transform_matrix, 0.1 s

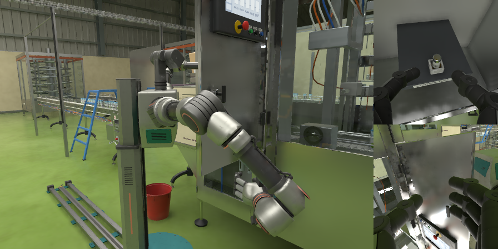R 383 -488 898, -1 100 1, -100 -1 5, 36, tips 0 -27 145, 23 26 147, 0 26 147, -23 27 147. L 526 493 1173, 75 34 -57, 42 -91 0, 43, tips 0 31 145, 23 -103 129, 0 -29 146, -23 -103 129. Base. Camera 145 -1308 1248, 3 98 -17, 100 -3 -2
right matrix: -0.051 -0.999 -0.006 0.383 0.009 -0.007 1.000 -0.488 -0.999 0.051 0.009 0.898; gripper: 0.036; thumb: 0.000 -0.027 0.145; index: 0.023 0.026 0.147; middle: 0.000 0.026 0.147; ring: -0.023 0.027 0.147
left matrix: 0.515 0.416 0.749 0.526 0.237 -0.909 0.342 0.493 0.823 0.001 -0.567 1.173; gripper: 0.043; thumb: 0.000 0.031 0.145; index: 0.023 -0.103 0.129; middle: 0.000 -0.029 0.146; ring: -0.023 -0.103 0.129
base: 0.000 0.000 0.000

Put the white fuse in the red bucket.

right matrix: -0.050 -0.999 -0.006 0.382 0.009 -0.007 1.000 -0.488 -0.999 0.050 0.009 0.899; thumb: 0.000 -0.028 0.145; ring: -0.023 0.026 0.147
left matrix: 0.508 0.424 0.750 0.526 0.237 -0.905 0.352 0.495 0.828 -0.001 -0.560 1.174; thumb: 0.000 0.032 0.145; middle: 0.000 -0.030 0.146; ring: -0.023 -0.102 0.129
